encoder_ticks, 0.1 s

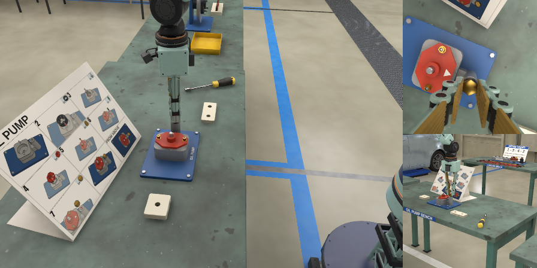R joints 6 48 92 0 40 160, 874 -94 114, 0 0 -100, 24 -97 0, 24. Torso joints 153. Camera 714 712 691, 7 -77 -63, -99 -10 2
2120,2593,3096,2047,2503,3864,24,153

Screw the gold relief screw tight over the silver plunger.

2120,2592,3098,2047,2502,3897,19,153
